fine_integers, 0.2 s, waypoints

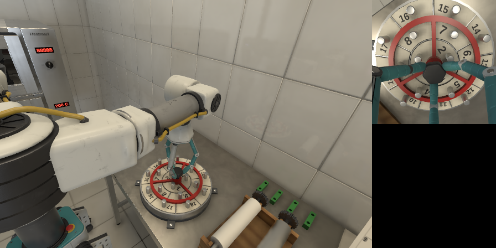R 361 -546 84, 0 0 -100, 95 31 0, 31, tips 0 -21 199, 19 11 199, -19 11 199. Base. Camera 6 -819 543, 70 50 -51, 61 -79 7
36070,-54567,8384,18502,25389,11,3070,0,-2107,19886,1882,1114,19877,-1942,1098,19908,0,0,0

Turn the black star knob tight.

36133,-54508,8429,17951,25796,15,2328,0,-2207,19886,1882,1114,19977,-1942,1098,20008,4,6,0
